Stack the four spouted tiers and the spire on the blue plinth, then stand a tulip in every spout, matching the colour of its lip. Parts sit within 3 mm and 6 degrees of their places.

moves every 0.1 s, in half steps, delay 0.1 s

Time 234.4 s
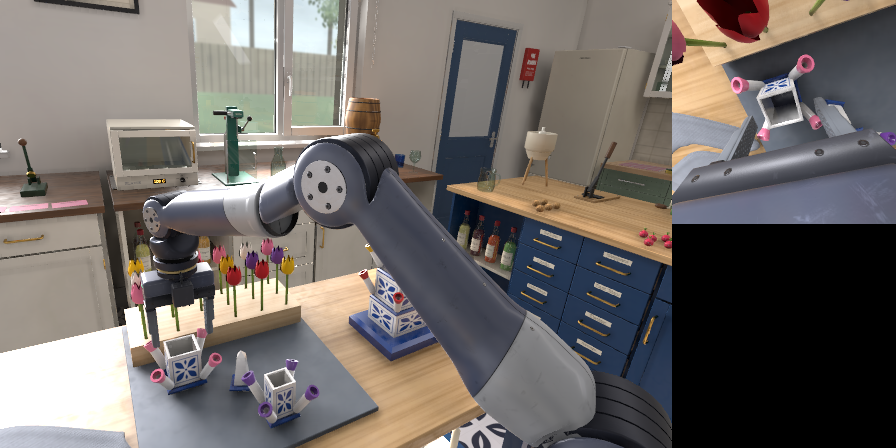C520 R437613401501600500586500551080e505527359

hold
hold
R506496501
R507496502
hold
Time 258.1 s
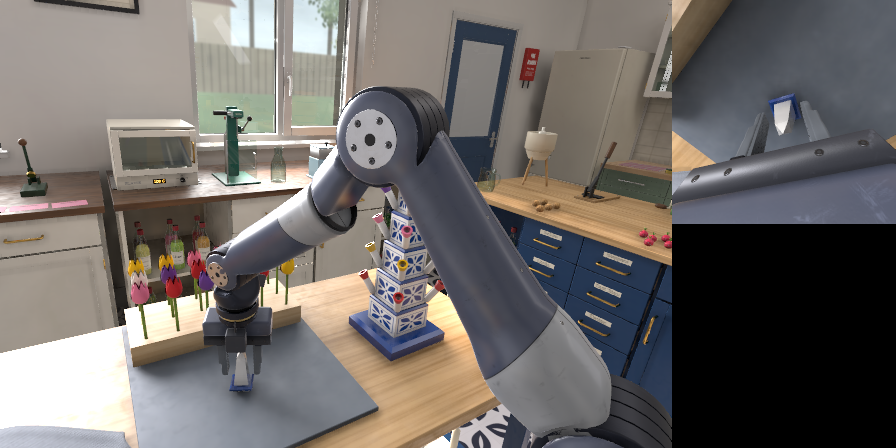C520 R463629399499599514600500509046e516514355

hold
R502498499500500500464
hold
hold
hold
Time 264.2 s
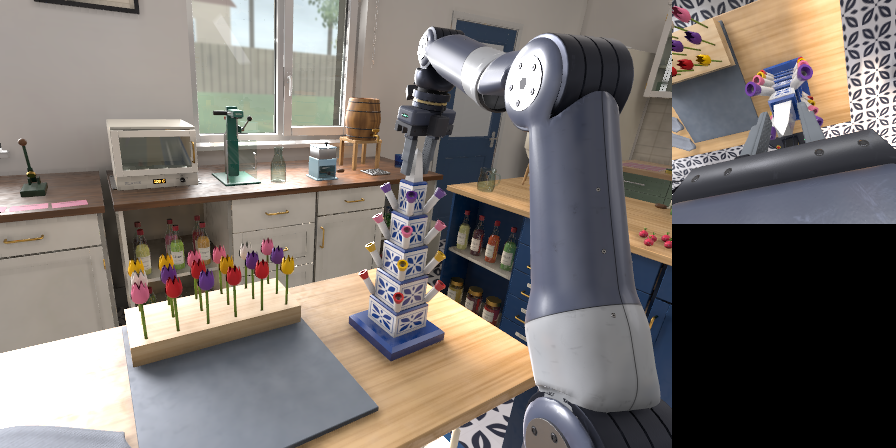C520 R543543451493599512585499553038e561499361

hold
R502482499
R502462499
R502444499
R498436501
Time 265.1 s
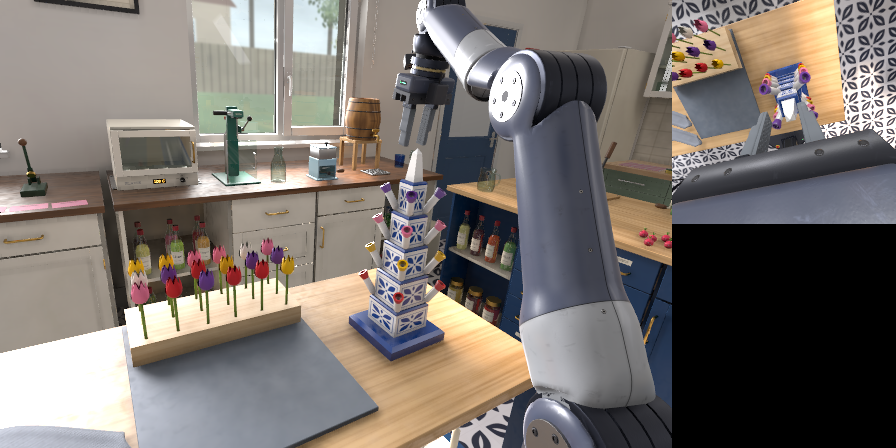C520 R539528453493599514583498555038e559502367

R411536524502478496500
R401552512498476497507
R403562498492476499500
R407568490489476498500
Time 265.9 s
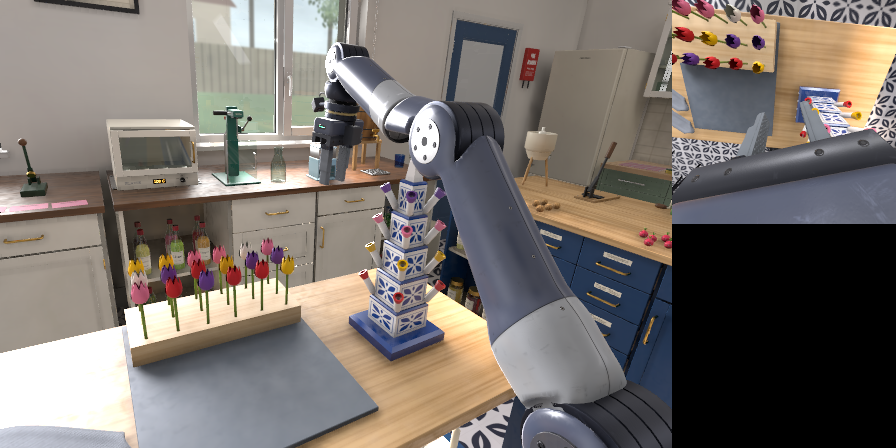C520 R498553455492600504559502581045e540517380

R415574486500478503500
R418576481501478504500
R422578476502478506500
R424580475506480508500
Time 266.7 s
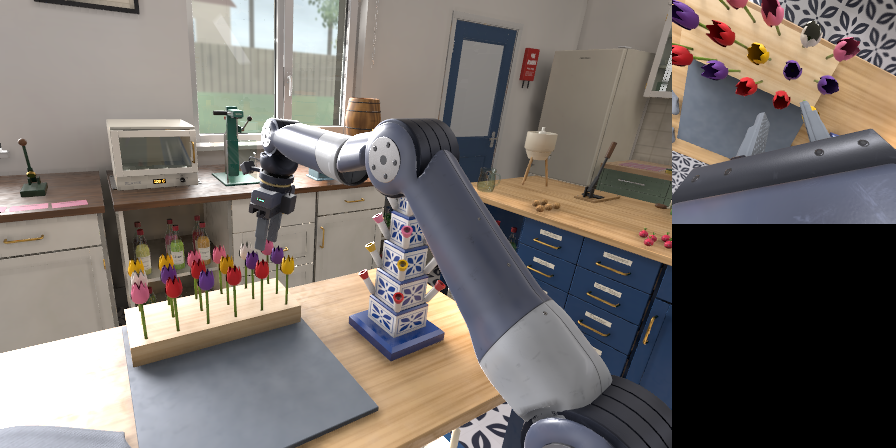C520 R466587447485599505531500595045e526522377

R498520497
hold
hold
hold
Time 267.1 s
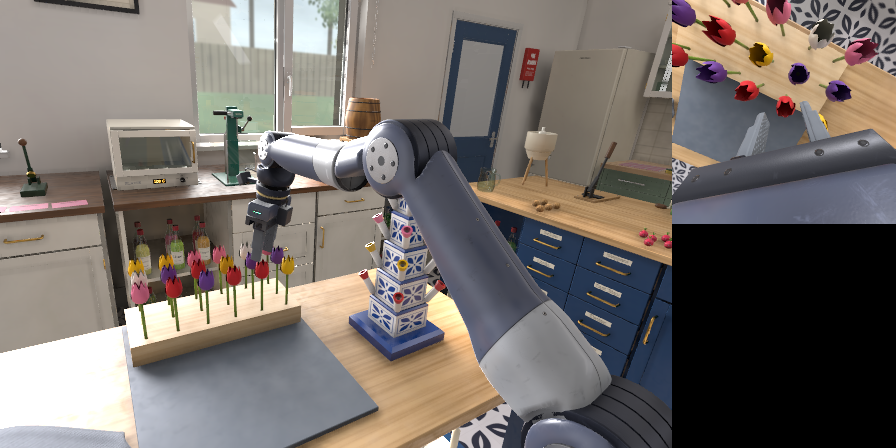C520 R465591447484599505530500595045e525523377

R503498500
hold
R502506499
R498520497
R496538498
R499552498
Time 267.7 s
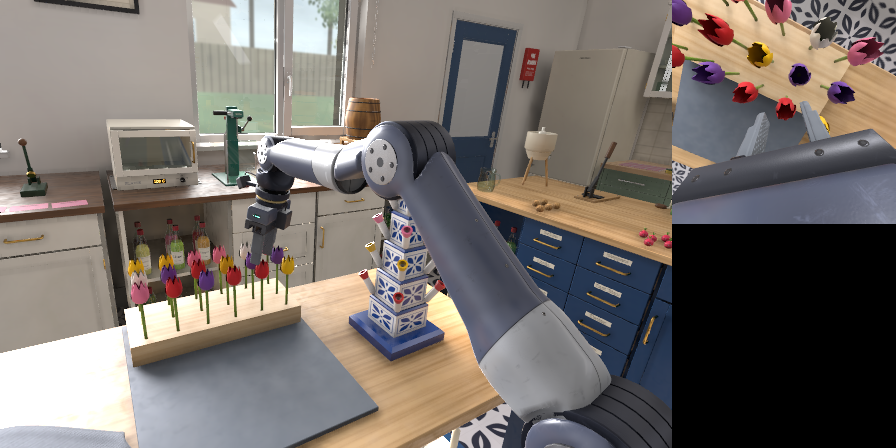C520 R464595447483599505530500595045e525523377

R502552499
R503538498
R503522498
R502508499
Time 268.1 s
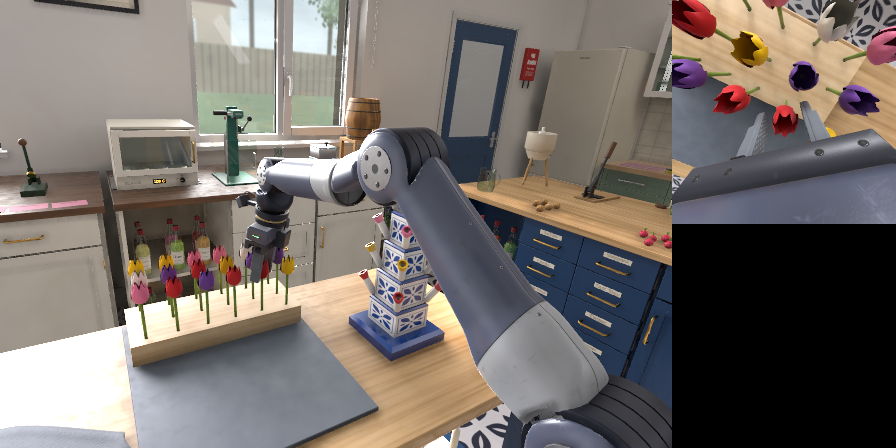C520 R464605447484599505530500595045e524526378

hold
hold
R502498499500500500483
hold
hold
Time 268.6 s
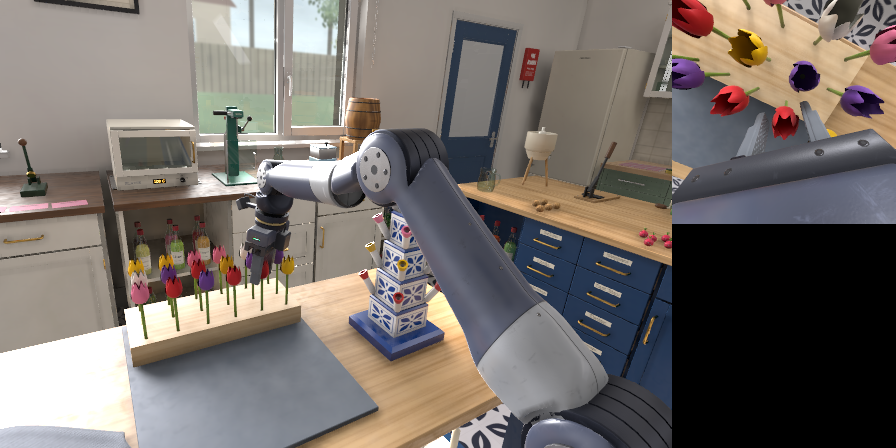C520 R464605447484599505530500595042e524526379

hold
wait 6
R504498499
hold
hold
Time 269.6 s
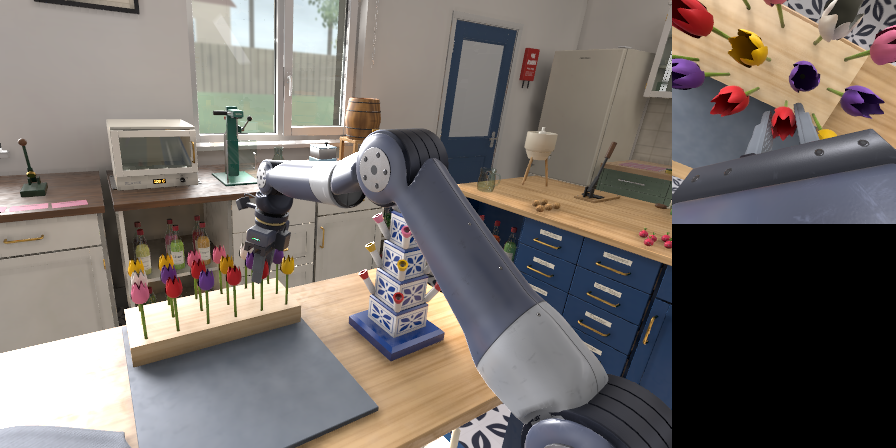C520 R464605447484599505530500595029e524526379

hold
R503478500
R503456500
R503438498
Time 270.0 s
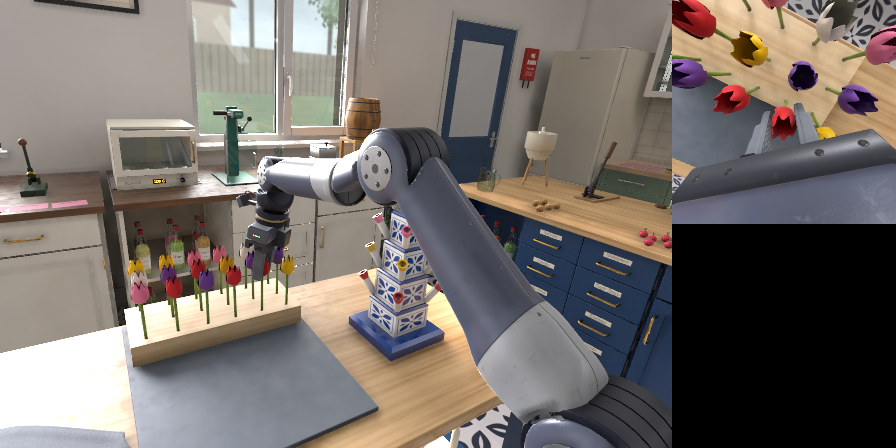C520 R464602447483599505530500595029e524526378

R506430495
R524434489501500502500
R548444481502502503500
R574446469504502505500
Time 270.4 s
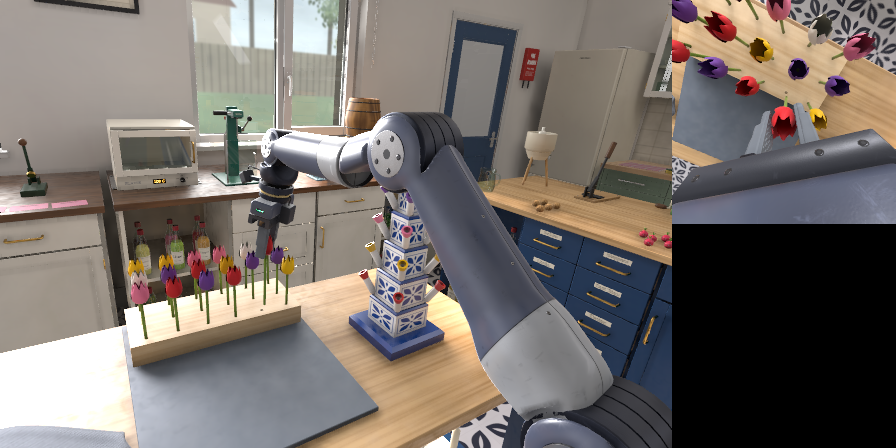C520 R467589445483598505530500595029e527520375

R592446459504502505500
R601448454504504505500
R598450454505504504500
R598448457505504504500
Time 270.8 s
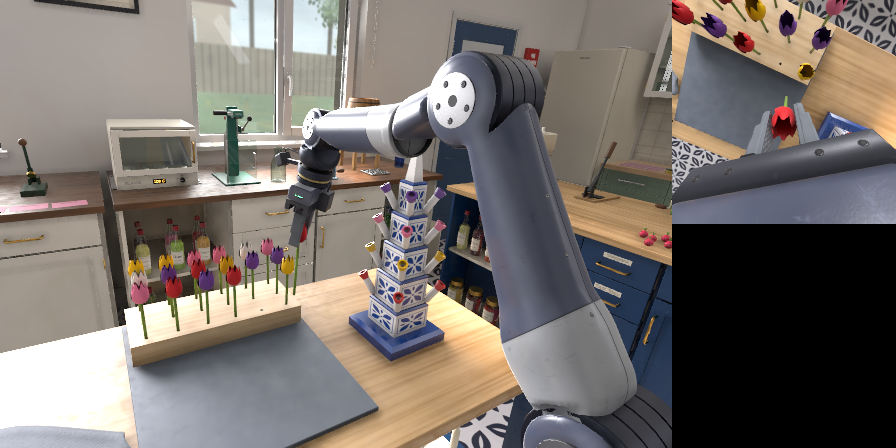C520 R487577437479597509533498594029e541504363

R598448457505502504500
R602450456504502505500
R602456459501504504500
R606466465498504507500
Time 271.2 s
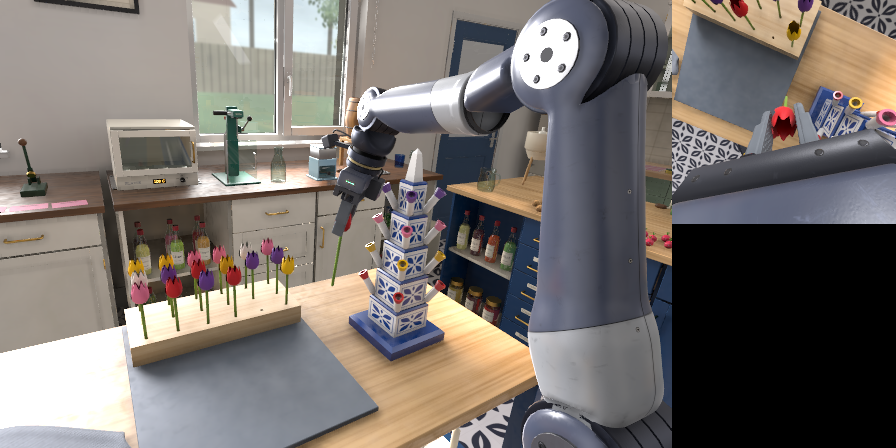C520 R509567428476596513535496594029e556493346

R610478467496502511500
R615490476495500514500
R615500486495500514500
R613510500495502516500
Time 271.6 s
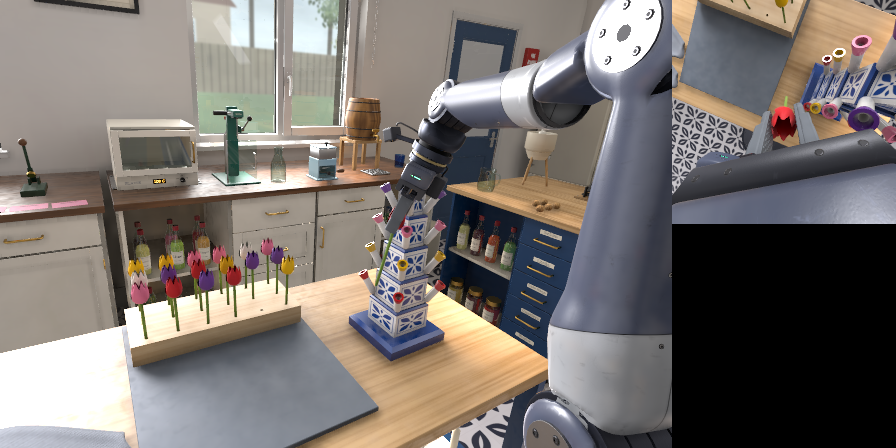C520 R533563421467594511536501593029e566489334

R612516513496502518500
R610520530499500518500
R603522540503500520500
R603520550507502522500
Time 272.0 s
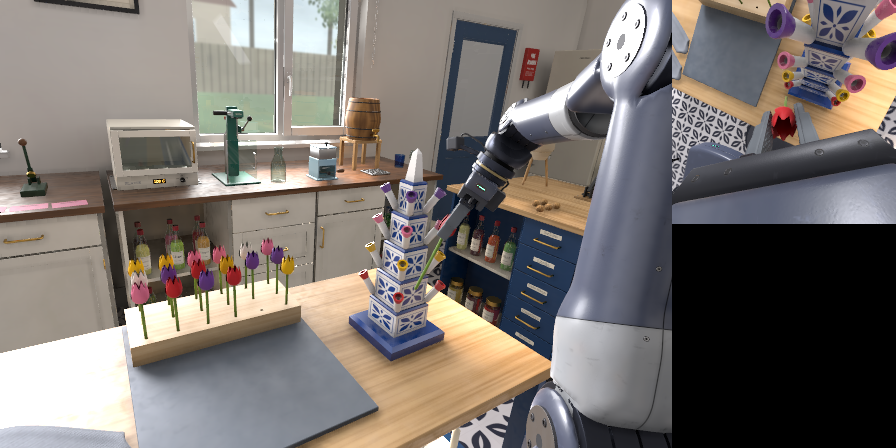C520 R557566425454588510536508593029e571490337

R600516553508502521500
R588516554508502521500
R574516552509502518500
R549518538508502514500
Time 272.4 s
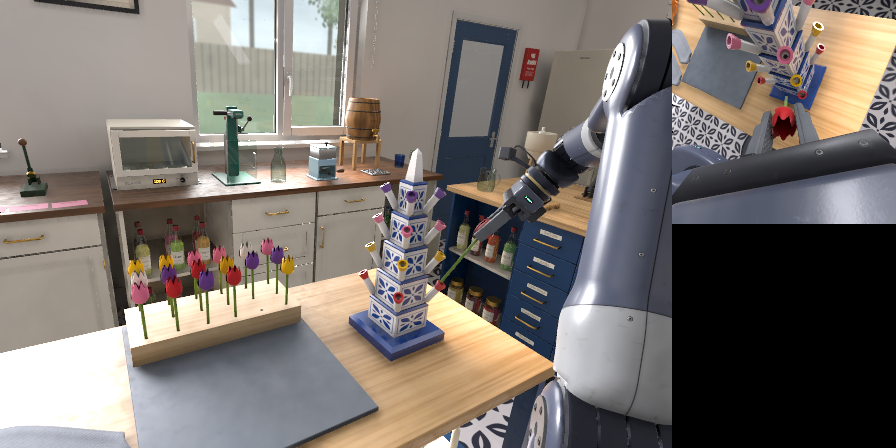C520 R578570437440578515536509593029e581495352

R521518522504500509500
R504510509
R500502503
R499500498502502499500
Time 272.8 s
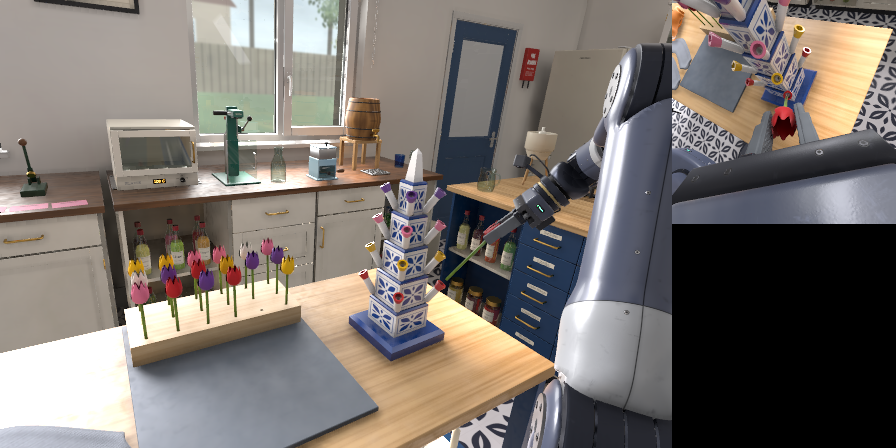C520 R582573442435574517535508593029e587499359

hold
hold
R500498500
hold
R497504500
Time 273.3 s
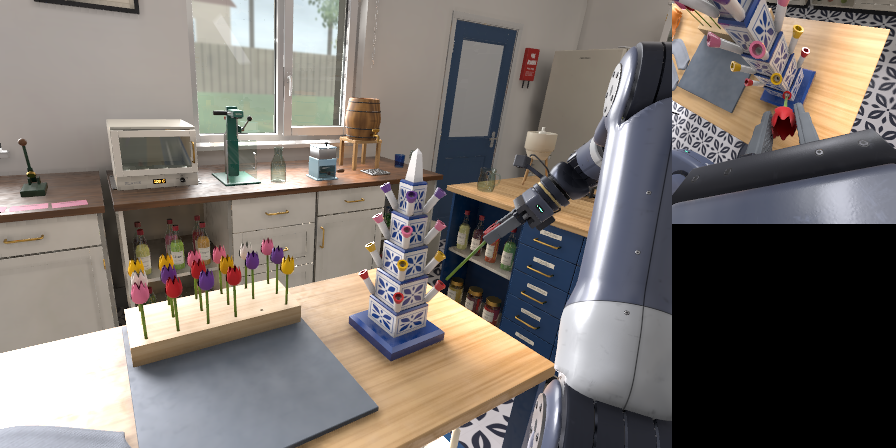C520 R583573442436574518536508593029e587499359

R490514500500500497500
R487520502
R484522502
R484526502
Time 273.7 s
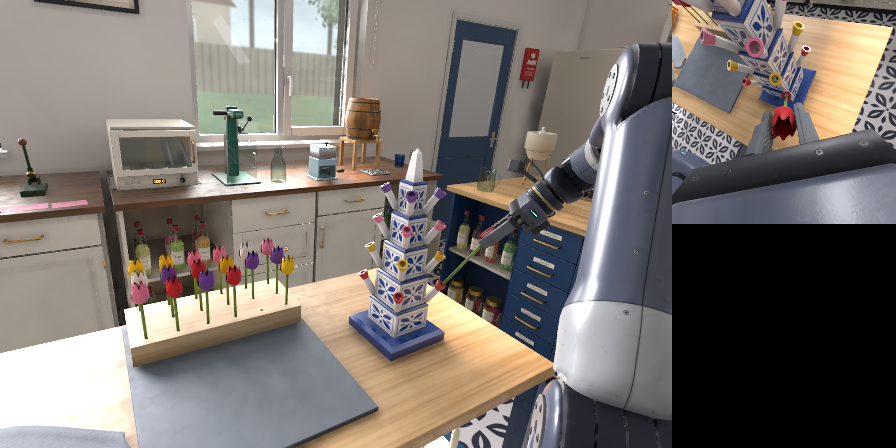C520 R580577442437575518536507593029e586499359

R482528503
R481530504
R482528503
R486522501
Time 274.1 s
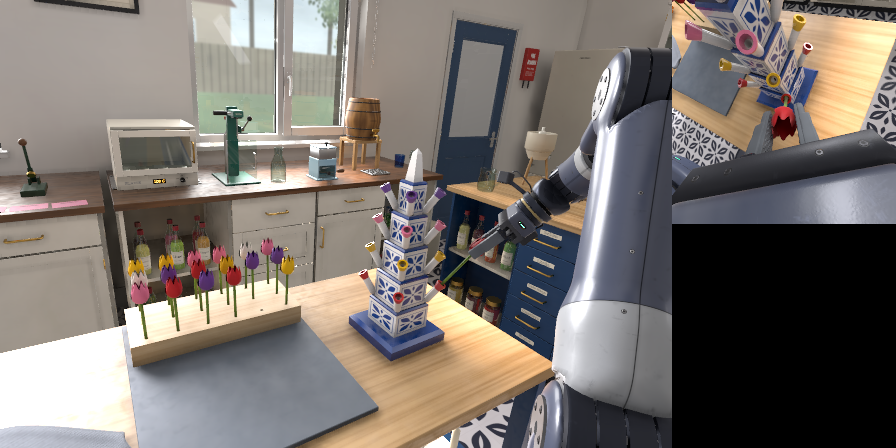C520 R576583443437575518536507593029e585500362

R490516500
R493510500
hold
hold
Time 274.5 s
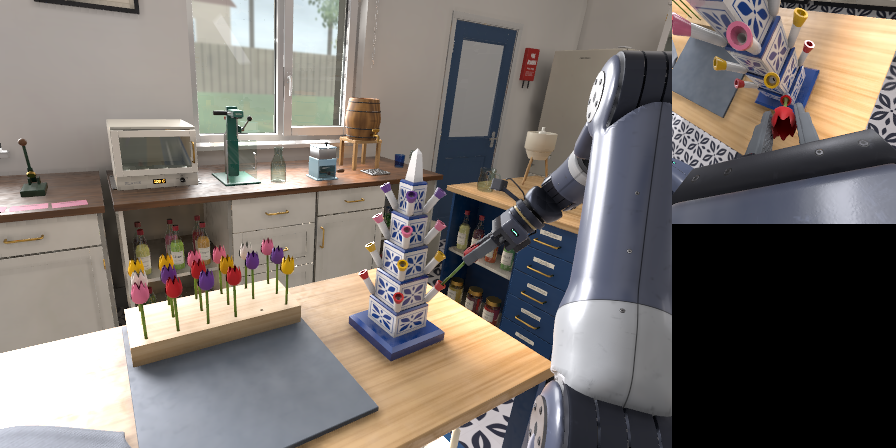C520 R574586443437575518536507593029e585501363

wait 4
R499500498
hold
hold
R499498498
R499498498500500500523
hold
hold
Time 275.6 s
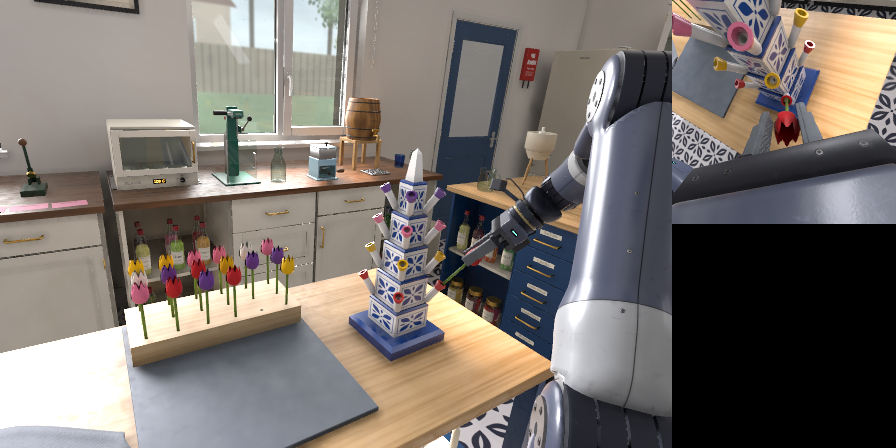C520 R574586443437575519536507593039e585501363

hold
hold
hold
R512486496
R524472492
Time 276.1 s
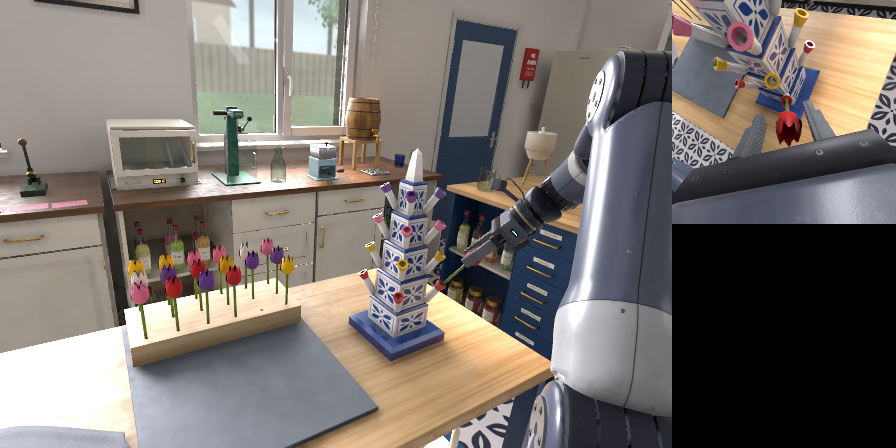C520 R574586443437575518536507593052e585501363

R533462490
R532458489500502500500
R519460486498508497500
R506462481496516491493
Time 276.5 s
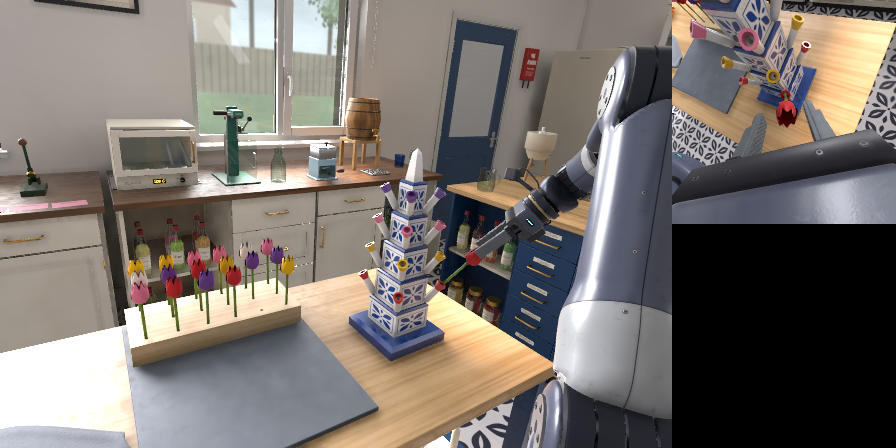C520 R580579442437575519537507593052e586499360

R493458470493530488500
R486450461492540486500
R482444456492546483500
R482442456495548484500
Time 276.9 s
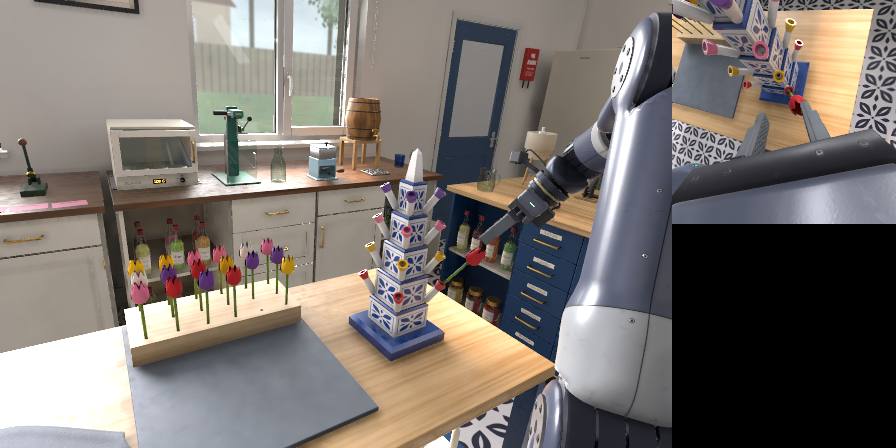C520 R580570436448581527556508583045e580493346

R484446459498546487500
R488454464499540488500
R491470474500530493500
R492486483500520497500
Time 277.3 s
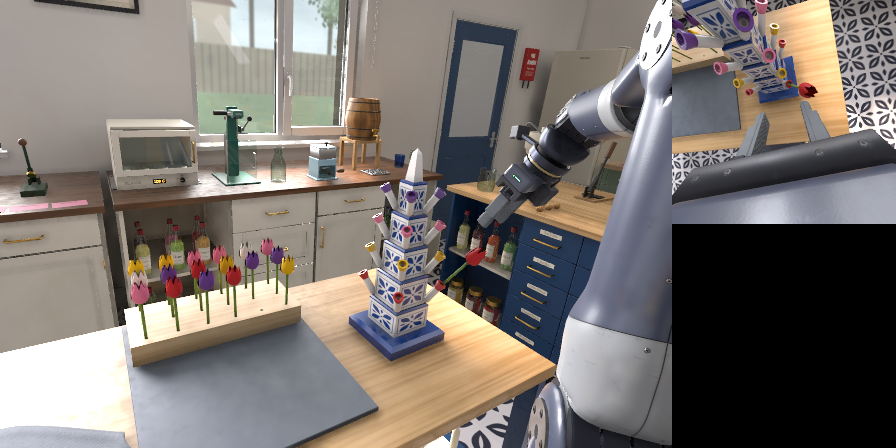C520 R577558427469586540581501559045e570488324

R497496492
R500498497500502500500
hold
hold
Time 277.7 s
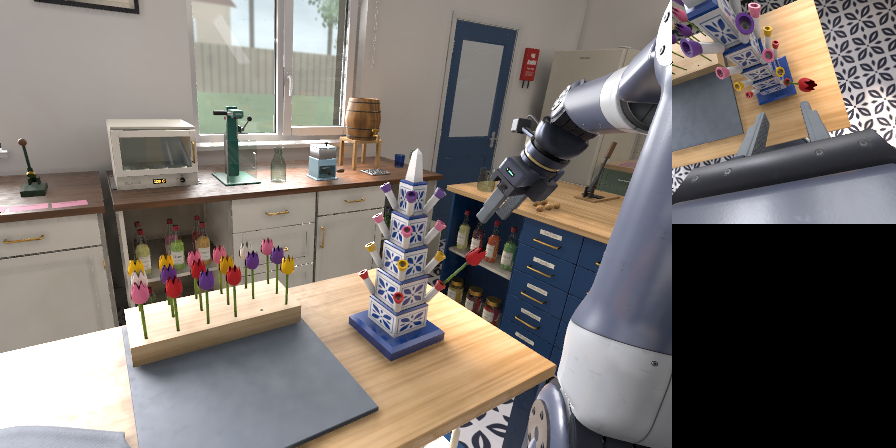C520 R576556425474586543586500551045e568488319

hold
hold
R498502501
hold
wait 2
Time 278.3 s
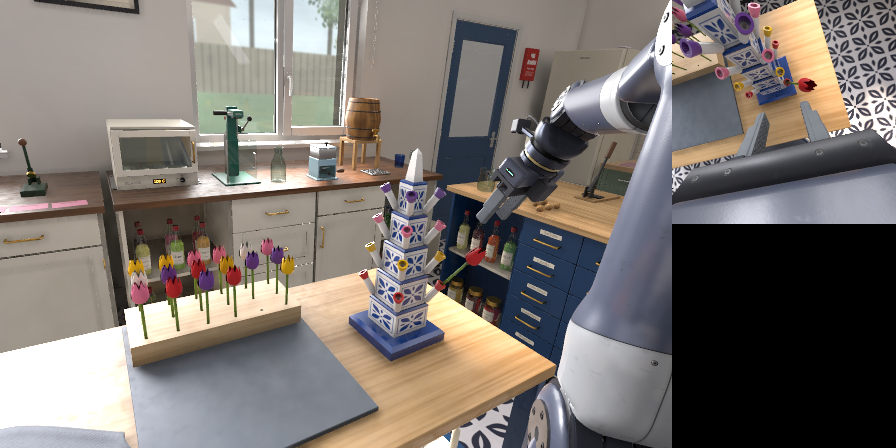C520 R576556425474586543586500551045e568488319

B499499501
B497495505
B494489510
B491483515
B489478519
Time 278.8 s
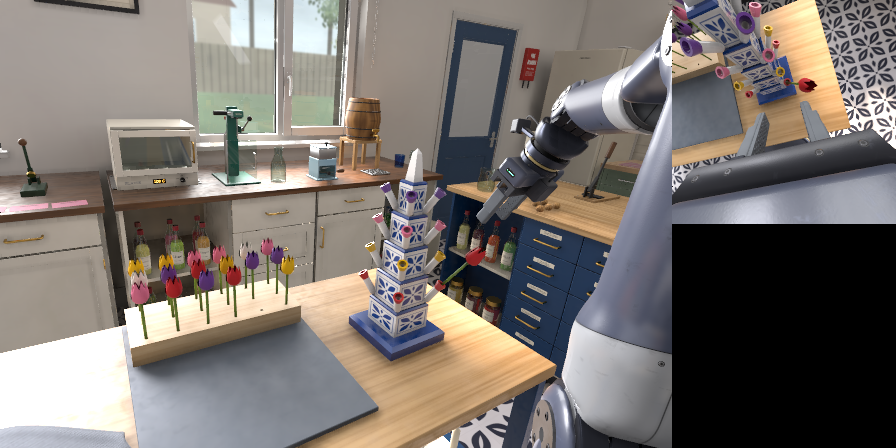C520 R576556425474586543585500552045e571488320

B486473524
B483468530
B480463534
B478459538
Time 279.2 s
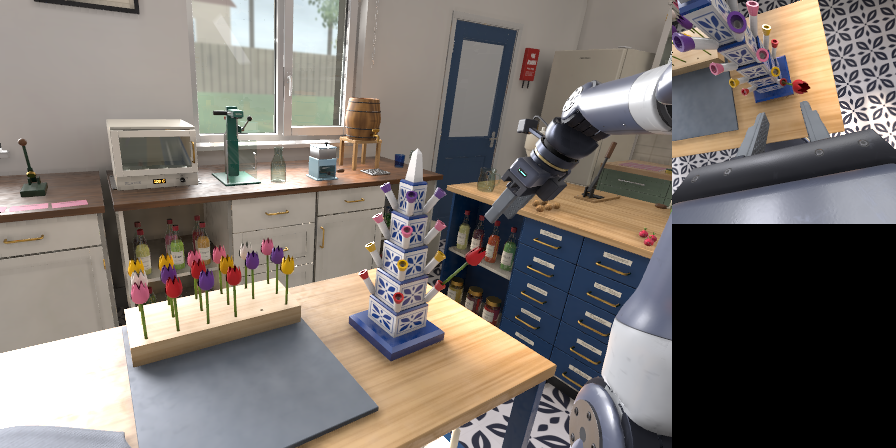C520 R580556427471586541581500558045e583488321

B476454542
B475450545
B473446548
B472444551
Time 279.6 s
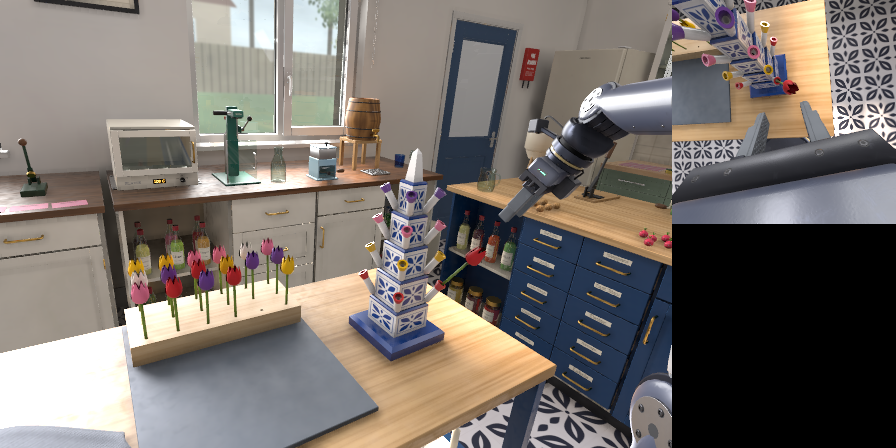C520 R588556430466586537573500568045e603488326

B471441553
B470439555
B468437557
B468436558
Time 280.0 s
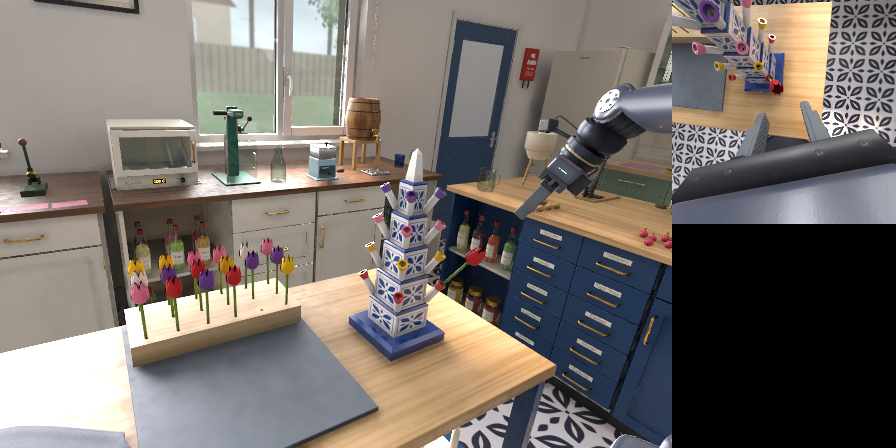C520 R596556436460586531561500579045e628488336

B468436558
B468434559
B468435558
R500500503 B468436557
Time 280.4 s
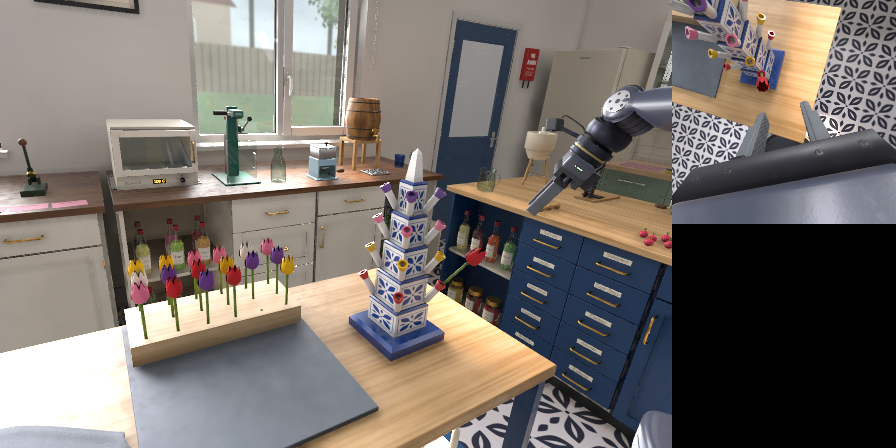C520 R604556444455586523546500589045e653488351

B469439556
B471441554
B472443552
B472445549
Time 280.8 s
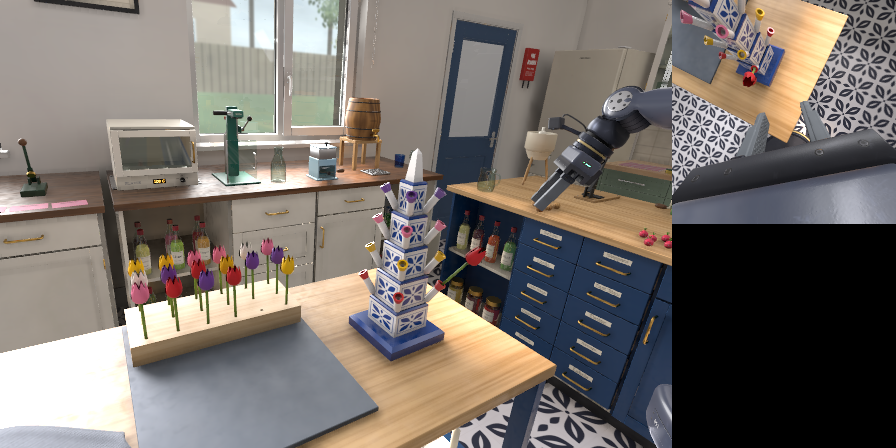C520 R610556453452586515530500595045e674488370

B473448547
B475452544
B478456540
B480460536
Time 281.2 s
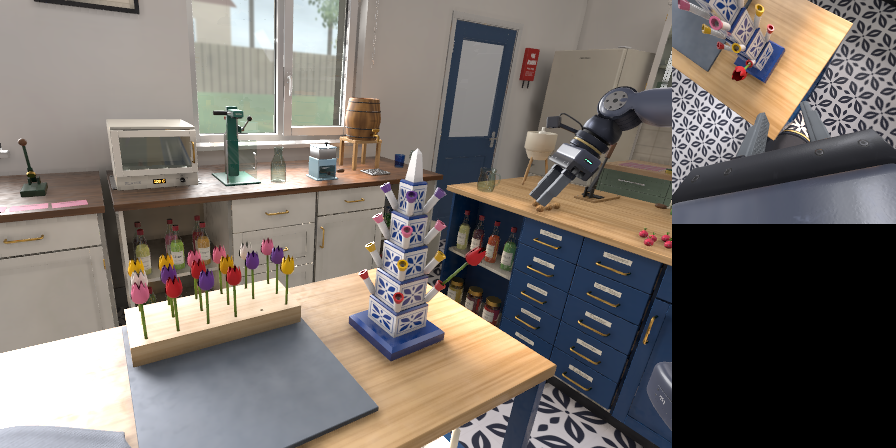C520 R614556462450586508516500599045e690488388

B482466530
B484471527
B487476522
B490481517
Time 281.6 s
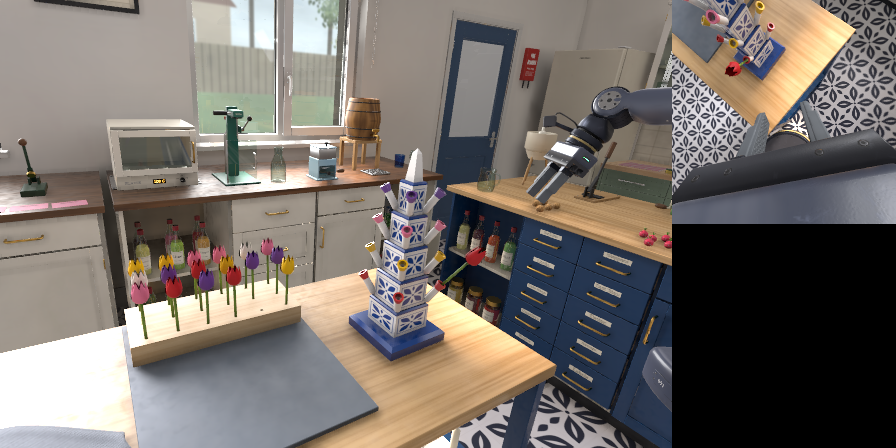C520 R616556468450586503506500600045e698488402

B493487512
B496493507
hold
B500496501
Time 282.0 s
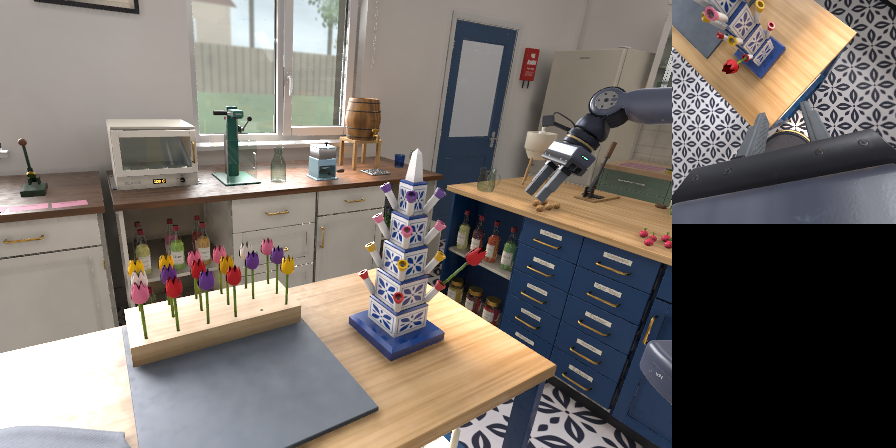C520 R616556470450586501502500600045e702488408

B501491503
B501486506
B501481507
B501476509
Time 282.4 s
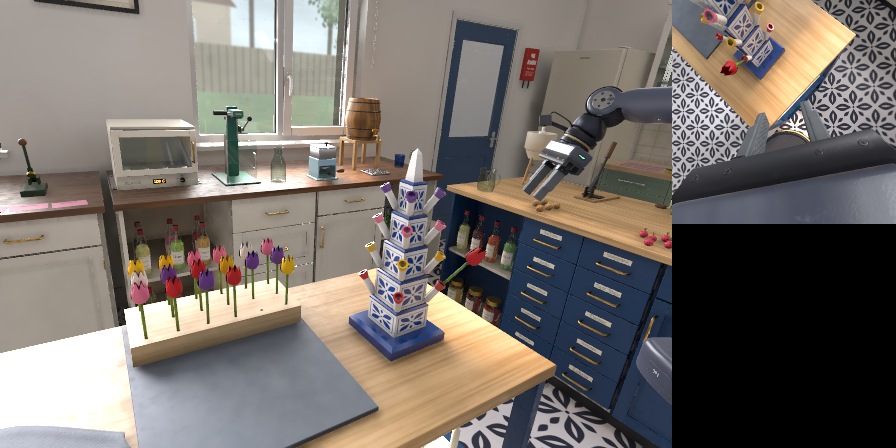C520 R615556472450586501501500600045e701488411

B502471511
B502466513
B503462514
B503457516
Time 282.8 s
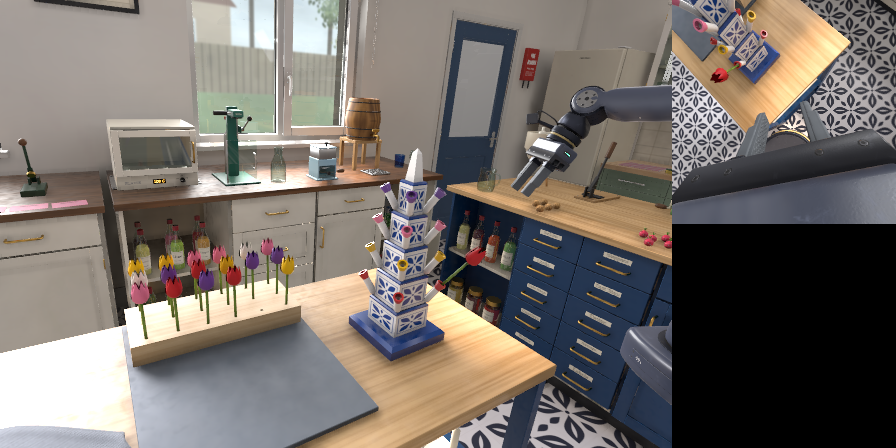C520 R611556481450586499498500600045e699488423

B503453518
B503449519
B504446520
B505442522
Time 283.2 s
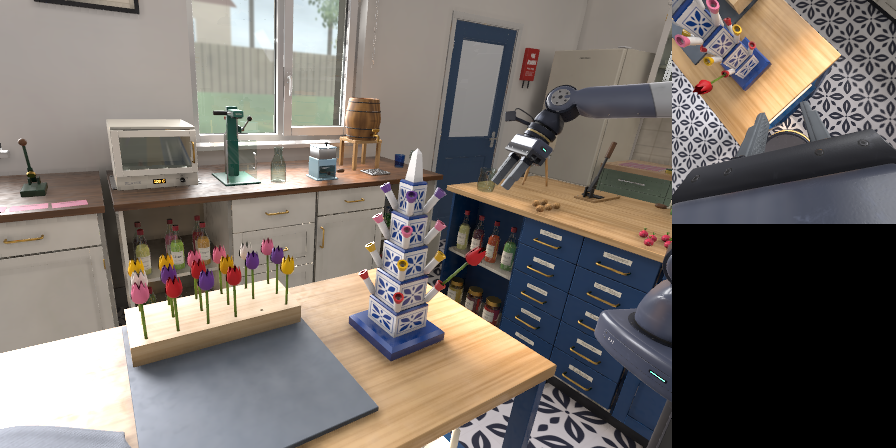C520 R605556496450586496493500600045e695488442

B505439523
B505436524
B505435525
B505431526
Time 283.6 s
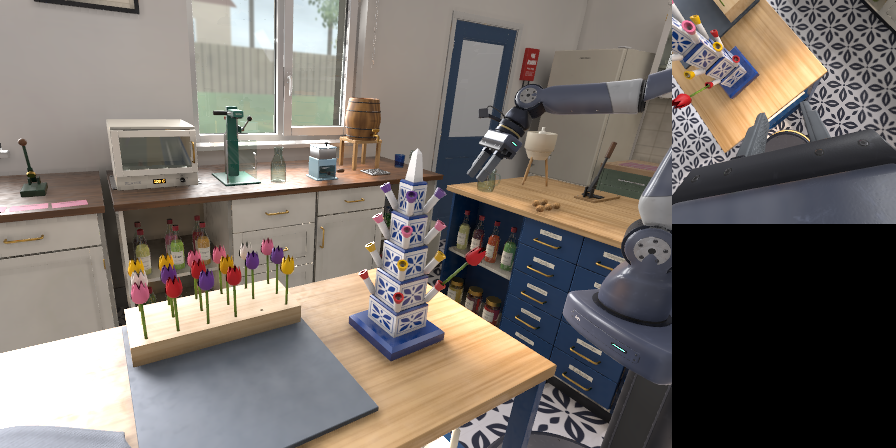C520 R594556514450586493486500599045e689488467

B505430526
B505427528
B506428528
B506426528
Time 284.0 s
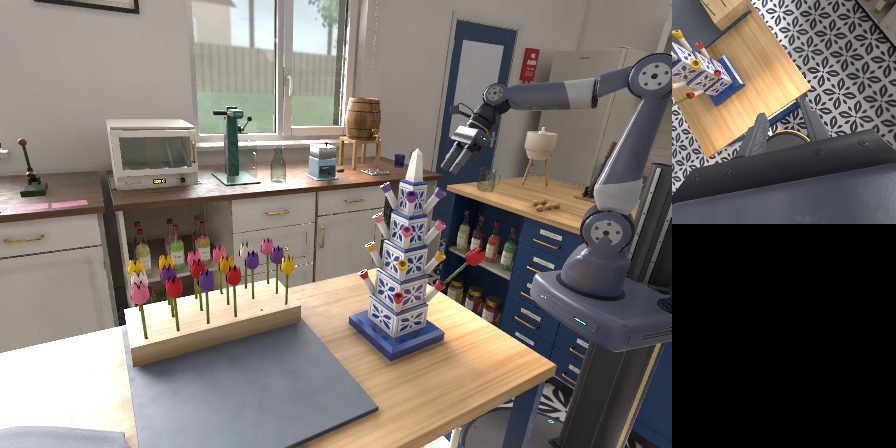C520 R581556534451586489478500598045e679488495

B506427527
B505427528
B505427528
B506426528
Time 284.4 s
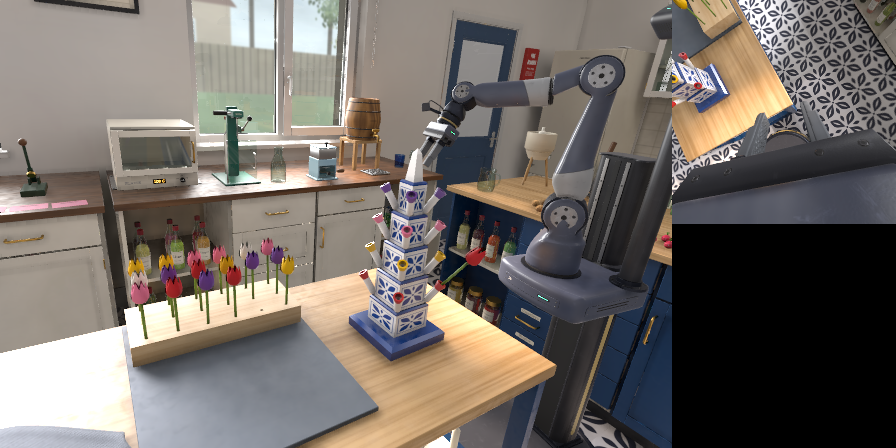C520 R565556554452586485470500595045e666488523

B506428527
B505430526
B505432525
B505434525
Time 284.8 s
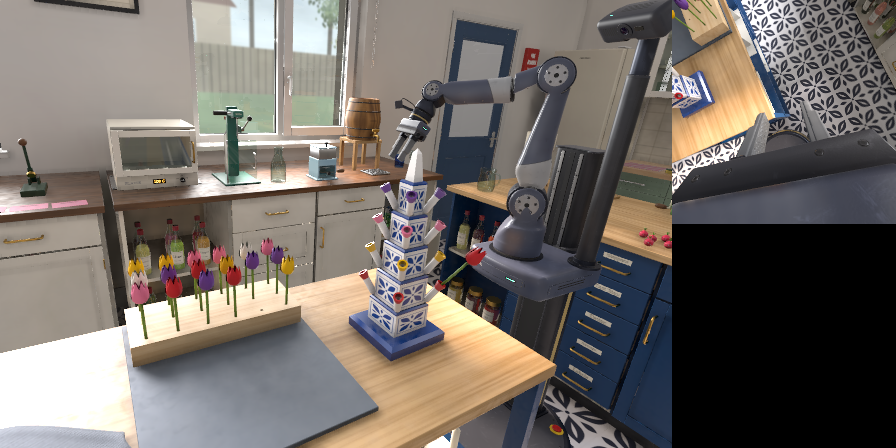C520 R548556572454586481462500592045e651488550

B505436524
B505439523
B504442522
B504446521
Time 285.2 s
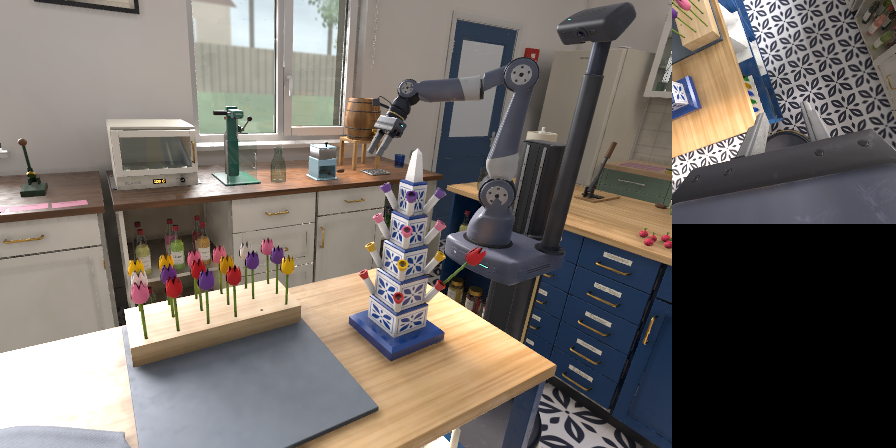C520 R532556587455586477455500589045e636488572

B503449519
B503454517
B503457516
B503462515
